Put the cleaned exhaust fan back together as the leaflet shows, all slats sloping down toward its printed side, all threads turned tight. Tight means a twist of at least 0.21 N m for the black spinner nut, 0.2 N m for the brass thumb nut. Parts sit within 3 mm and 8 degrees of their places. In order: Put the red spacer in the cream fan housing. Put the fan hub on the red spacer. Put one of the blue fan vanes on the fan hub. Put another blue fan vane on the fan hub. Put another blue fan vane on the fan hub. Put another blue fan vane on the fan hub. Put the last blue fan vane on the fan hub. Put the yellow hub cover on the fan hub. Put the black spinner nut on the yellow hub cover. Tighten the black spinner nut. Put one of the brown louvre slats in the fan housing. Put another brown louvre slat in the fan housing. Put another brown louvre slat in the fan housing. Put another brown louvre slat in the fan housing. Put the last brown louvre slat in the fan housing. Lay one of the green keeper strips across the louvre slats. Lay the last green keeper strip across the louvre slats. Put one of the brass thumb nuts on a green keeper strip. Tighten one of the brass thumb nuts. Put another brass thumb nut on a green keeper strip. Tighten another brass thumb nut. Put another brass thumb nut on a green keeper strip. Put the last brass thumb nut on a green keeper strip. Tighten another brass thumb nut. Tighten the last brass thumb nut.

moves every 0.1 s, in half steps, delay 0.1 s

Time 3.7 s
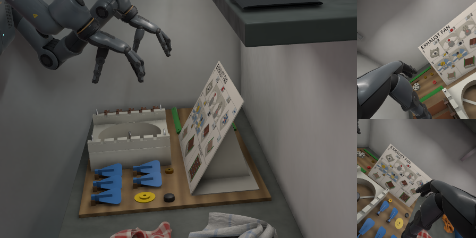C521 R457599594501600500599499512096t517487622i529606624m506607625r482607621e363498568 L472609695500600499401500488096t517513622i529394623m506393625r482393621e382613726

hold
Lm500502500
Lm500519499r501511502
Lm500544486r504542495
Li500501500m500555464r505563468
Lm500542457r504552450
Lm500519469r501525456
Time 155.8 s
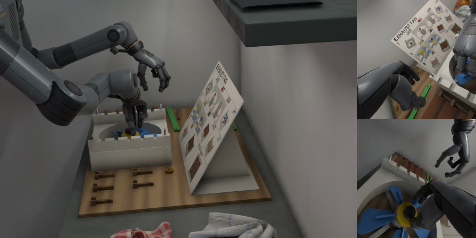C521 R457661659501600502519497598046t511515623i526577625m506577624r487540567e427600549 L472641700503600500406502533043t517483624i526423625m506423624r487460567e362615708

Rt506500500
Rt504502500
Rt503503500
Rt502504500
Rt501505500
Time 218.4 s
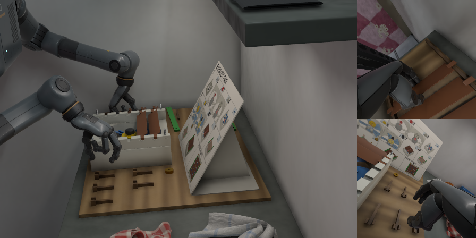C521 R441655590502600499598498479044t517516623i526577625m506577624r487541566e367613520 L446676719542591502591458508029t517477623i526431624m506430624r487460562e366596729

L500502500m500503499
L500500500r500499498
hold
L500498500
L500494500t500493499i500501500m500505499r500499499
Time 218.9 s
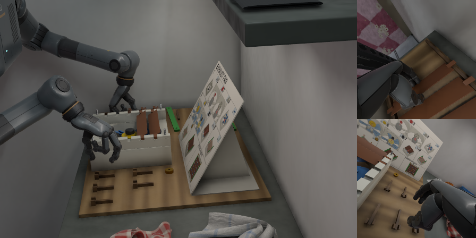C521 R441655590502600499598498479044t517516623i526577625m506577624r487541566e367613520 L446675719541591502591459508028t517476623i525432624m506430624r487459558e366596729

L500486500
L500466500
L500444500i500503500m500507498r500499499
L500416500e491476517
L500394497e493466522
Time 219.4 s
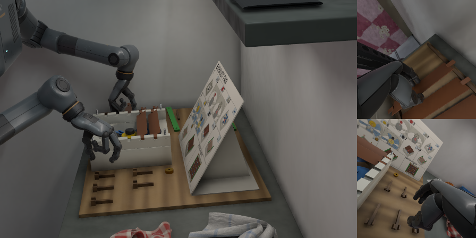C521 R441655590502600499598498479044t517516623i526577625m506577624r487541566e367613520 L446668719542591502591458508028t517475623i526431624m506429625r486458557e365594731

L508386485e511446530
L517390468499500501500e534430534
L527410440498500504500e557438524
L534438415498500507500e575462508
L537466396498500507500e583492490
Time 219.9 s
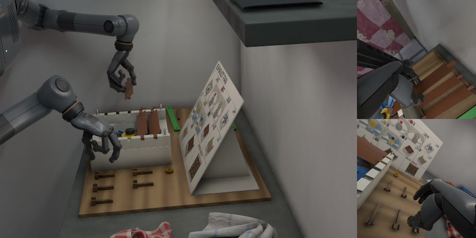C521 R441655590502600498598498479044t517516623i526577625m506577624r487541566e367613520 L449641712540591502591460508028t517475623i525432625m506430625r486457556e370580738

L531488385498500507500e585506477
L521498381e581510470
L513502380498500504500e577512465
L504508383497500506500e571516459
L497516384497502506500e569514457
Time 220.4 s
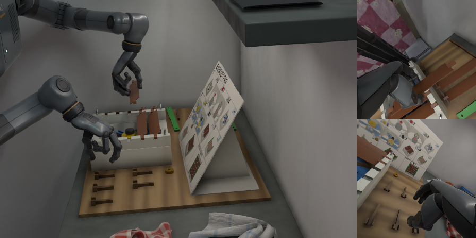C521 R441655590502600498598498479044t517516623i526577625m506577624r487541566e367613520 L456636681535593502593464508028t517475623i525432625m506430625r486457556e393580732

L489538399497502506500e550526454
L486558413498500504500
L487560441
L490548468499500501500
L495528488
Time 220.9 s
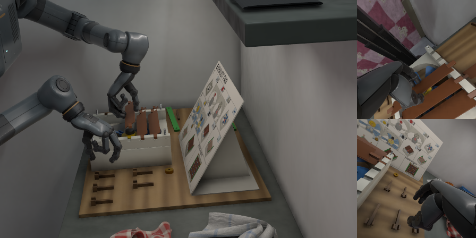C521 R441655590502600499598498479044t517516623i526577625m506577624r487541566e367613520 L453648656531595501595469508028t517475623i525432625m506430625r486457556e405588720

hold
hold
hold
hold
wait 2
L500506500498500504500
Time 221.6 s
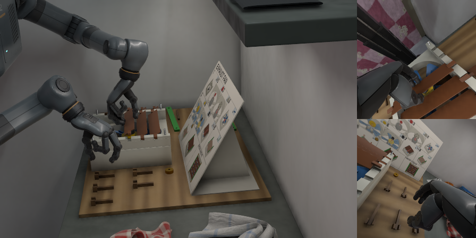C521 R441655590502600499598498479044t517516623i526577625m506577624r487541566e367613520 L453651654531595501595469508028t517475623i525432625m506430625r486457556e405590719

L500514503500500508500
L501518501
L500520500500502503500
L499514501
hold
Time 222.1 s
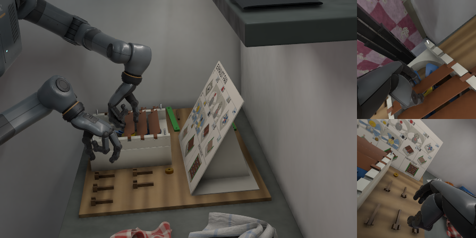C521 R441655590502600499598498479044t517516623i526577625m506577624r487541566e367613520 L453655654527596500596473507028t517475623i525432625m506430625r486457556e406591717

L500500500
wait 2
Lt501497500i500501500m500504499
Lt500501500i500501500m500501500
Li500499500m500499500
Lt500501500i500498500m500498500
